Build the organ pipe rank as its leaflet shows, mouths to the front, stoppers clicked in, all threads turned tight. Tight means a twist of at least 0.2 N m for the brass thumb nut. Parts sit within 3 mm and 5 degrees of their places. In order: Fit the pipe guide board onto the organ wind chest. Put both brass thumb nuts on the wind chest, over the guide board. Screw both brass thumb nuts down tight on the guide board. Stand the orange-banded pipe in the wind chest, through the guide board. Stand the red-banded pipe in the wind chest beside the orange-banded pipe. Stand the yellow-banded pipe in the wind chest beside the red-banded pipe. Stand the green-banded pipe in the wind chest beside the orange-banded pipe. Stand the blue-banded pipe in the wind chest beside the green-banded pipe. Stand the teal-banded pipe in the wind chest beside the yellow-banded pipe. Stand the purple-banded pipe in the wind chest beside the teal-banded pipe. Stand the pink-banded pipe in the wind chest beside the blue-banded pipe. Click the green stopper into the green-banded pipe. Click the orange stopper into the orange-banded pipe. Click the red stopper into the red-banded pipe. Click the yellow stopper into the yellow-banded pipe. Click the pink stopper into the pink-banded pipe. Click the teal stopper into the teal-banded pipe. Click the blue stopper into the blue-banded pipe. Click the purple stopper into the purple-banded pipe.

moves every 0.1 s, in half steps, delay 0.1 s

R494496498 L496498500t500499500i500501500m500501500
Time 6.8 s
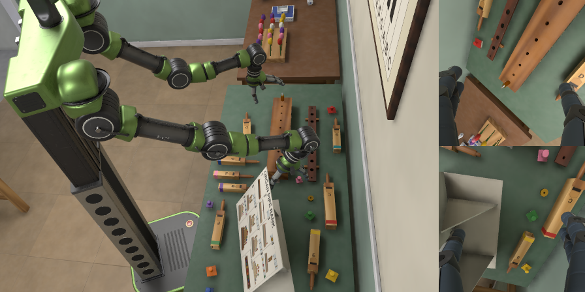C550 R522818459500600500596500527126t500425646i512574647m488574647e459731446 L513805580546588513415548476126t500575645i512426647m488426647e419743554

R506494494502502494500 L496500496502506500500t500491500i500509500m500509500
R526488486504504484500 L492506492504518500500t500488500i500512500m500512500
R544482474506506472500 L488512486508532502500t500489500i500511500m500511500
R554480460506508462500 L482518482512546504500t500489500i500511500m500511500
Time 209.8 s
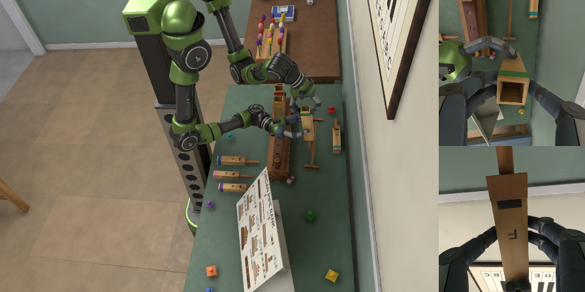C550 R546790504596488476524500597029t500477644i512524646m488524646e424774494 L545768505512599498596488473033t500526646i512476647m488475646e488764573

Lt500472487i500523491m500522492
Lt500471486i500524491m500524491
Lt500471487i500525491m500524491
Li500526491m500525491
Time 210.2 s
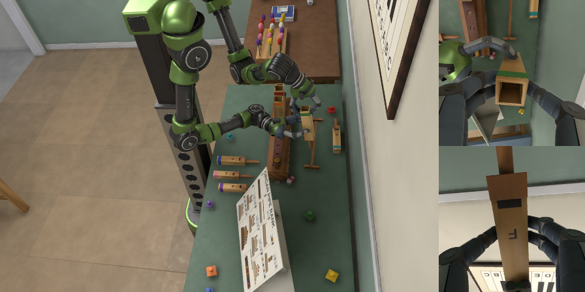C550 R546790504596488476524500597029t500477644i512524646m488524646e424774494 L545768505512599498596488473030t500523644i512476646m488476646e488764573

hold
Rt500514495i500487496m500487496
Rt500501500i500499500m500499500
Rt500499500i500501500m500501500
Rt500498500i500503500m500503500
Rt500497500i500503500m500503500
Rt500492500i500507500m500507500
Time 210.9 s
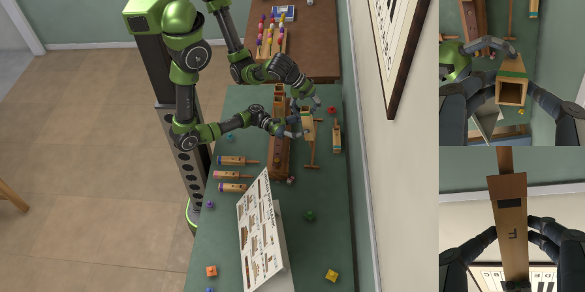C550 R546790504596488476524500597035t500474644i512527646m488527646e424774494 L545768505512599498596488473030t500523644i512476646m488476646e488764573

Rt500491501i500507500
Rm500505500
hold
hold
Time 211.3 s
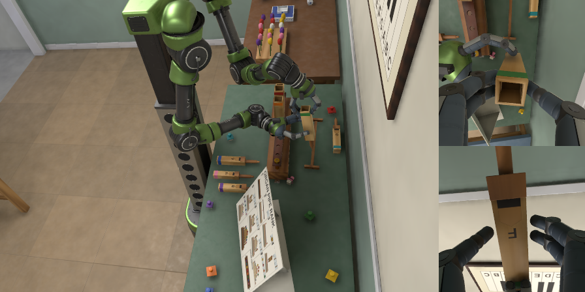C550 R546790504596488476524500597050t500466645i512533646m488533646e424774494 L545768505512599498596488473030t500523644i512476646m488476646e488764573

R494498503
R489500504
R479500508
R465502510
R450504515
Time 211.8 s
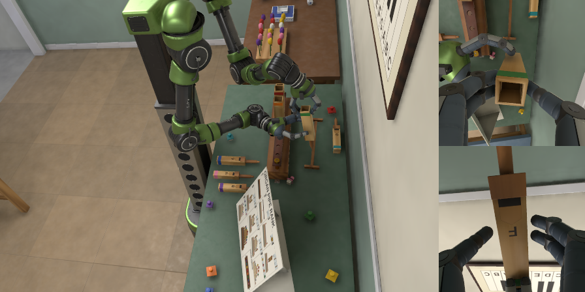C550 R544790505596488476524500597051t500465645i512534646m488533646e422773493 L545768505512599498596488473030t500523644i512476646m488476646e488764573

R436506517
R438518515510504500500t500501500i500499500
R448536505532512499500
R461554497552520497500
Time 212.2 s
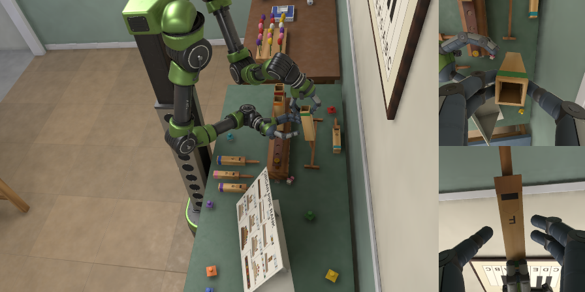C550 R535791507596488476524499597051t500465645i512534646m488533646e421772487 L545768505512599498596488473030t500523644i512476646m488476646e488764573

R466562494564526495500 Lt500473488i500526490m500525490
R469564495566528497500 L496504513498498502500
R465564496566528497500 L489514532499496504500
R463564498566530497500 L481526556501494506500
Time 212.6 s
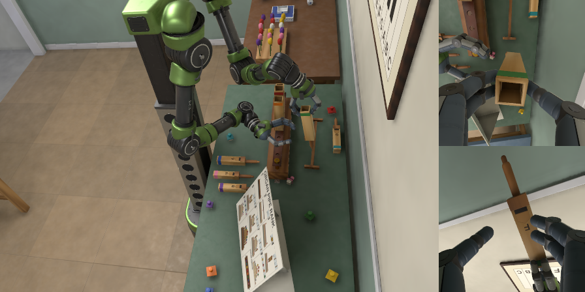C550 R529801505592496461536467587050t500466645i512533646m488533646e424772486 L545768505512599498596488474030t500523644i512476646m488476646e488764574

R462564500566532497500 L475536577501494508500
R460562505564536497500 L470548596502494510500
R459562507563538499500 L466556611502492512500
R457560509559540502500 L465560618502492512500
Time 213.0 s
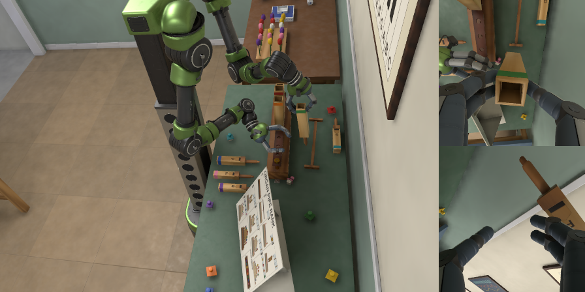C550 R523813504584512446548437561050t500466645i512533646m488533646e426773486 L541774516508600498597492477030t500523644i512476646m488476646e484769583

R455558512557544502500 L467556613502490512500
R452554514556546505500 L470548598502492512500
R448552517554550505500 L475540581504492510500
R446548519552552509500 L481528556503496508500
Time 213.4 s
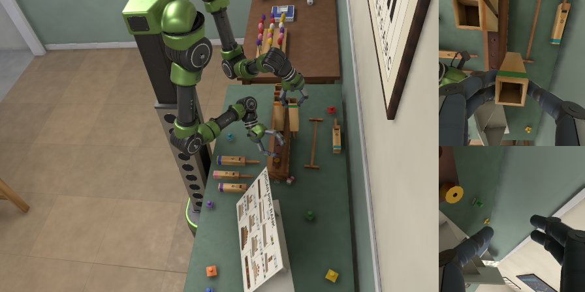C550 R515823506568533435559423523050t500466645i512533646m488533646e426773488 L536784535501600499598499482030t500523644i512476646m488476646e477775598

R447546523549554512500 L489516532
R446544526547554514500
R444542526543556515500
R442540528541558517500 L498498500
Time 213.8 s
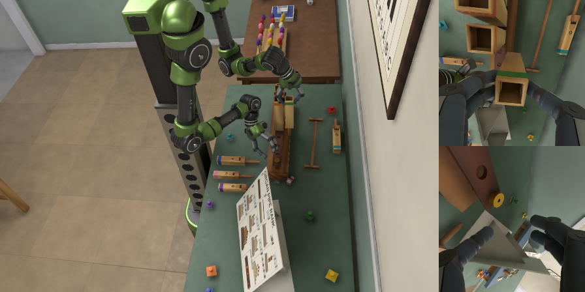C550 R506832509545556430564426481050t500466645i512533646m488533646e426774491 L533788542498600500599502483029t500523644i512476646m488476646e474776604

R442538530540558520500
R442538530540558522500
R442536530540558522500
R441536532538558520500
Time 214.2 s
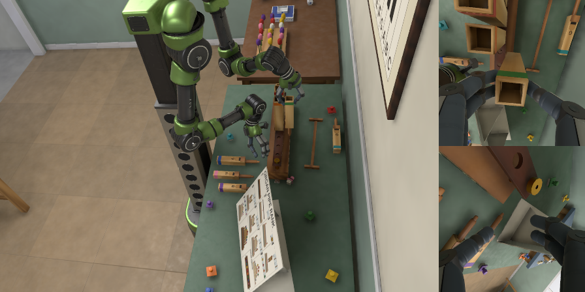C550 R495839514515575436558441444050t500466645i512533646m488533646e426774494 L534787542497600500599503483029t500523644i512476646m488476646e474776604

R441536532538558520500
R439538533536560520500
R439538533536560520500
R437538535536560520500
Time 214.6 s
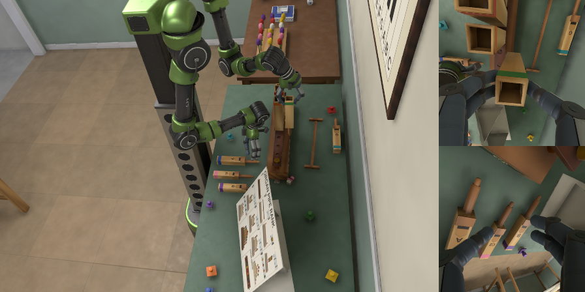C550 R483847521482589457536466413050t500466645i512533646m488533646e421773497 L534787542497600501599503483029t500523644i512476646m488476646e474776604

R437536535536560520500
R439536535534558521500
R441534532532556519500
R448530531527548516500
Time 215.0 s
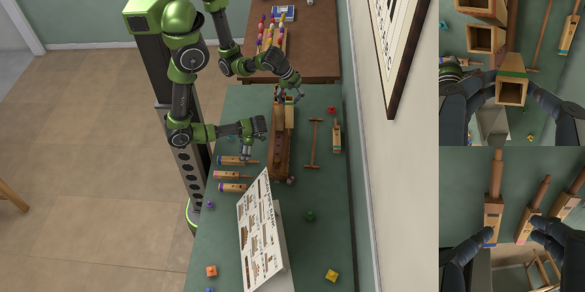C550 R474853526463591482510485402050t500466645i512533646m488533646e417772500 L534787542497600501599503483029t500523644i512476646m488476646e474776604

R456524526522540512500
R469516520516528509500 Lt500473489i500526489m500526489
hold
hold
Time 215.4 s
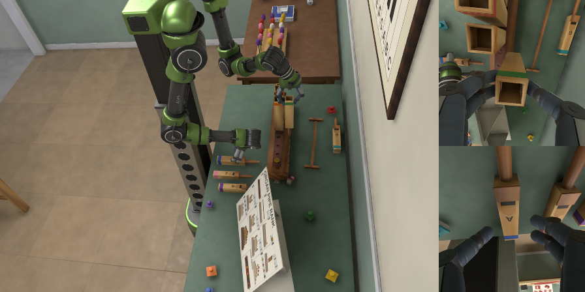C550 R466857531453588506486499401050t500466645i512533646m488533646e412771504 L533787542498600501599503483029t500523644i512476646m488476646e474776604

R498500502500502500500
hold
R498500500
R498500500
hold
R498500500
R498502498 L498500500
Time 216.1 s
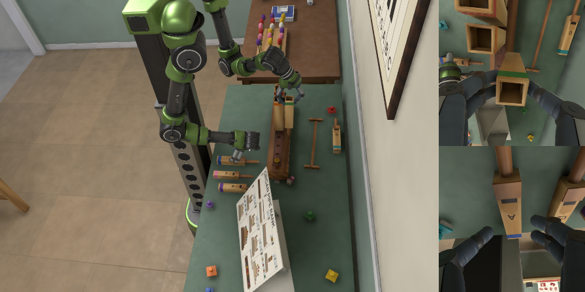C550 R465857532453588508483500401050t500466645i512533646m488533646e411770505 L533787542498600501599503483029t500523644i512477646m488477645e474776604

hold
hold
hold
L470502505
L447504509500500498500
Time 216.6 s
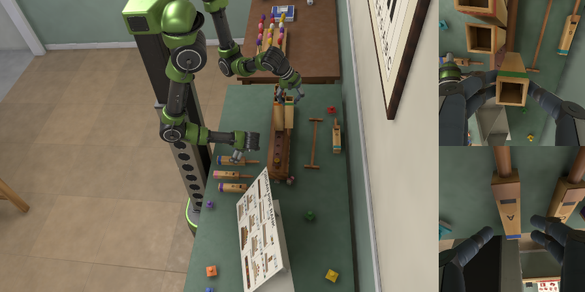C550 R465858531453588508483500401050t500466645i512533646m488533646e411770505 L533788542498600501599503483029t500523644i512477646m488477645e474776604

L433508511
R498498502 L437510511
L455512510
L470514505
